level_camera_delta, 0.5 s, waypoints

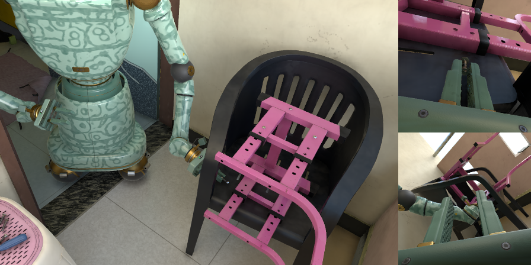R -397 797 902, 90 -26 -35, -20 47 -86, 30. L 177 950 794, 80 21 -56, -57 -1 -82, 9. Camera 1389, 7 67 74, 100 -10 0

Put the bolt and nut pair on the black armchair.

R500500500500500500501 L501505500500500500499
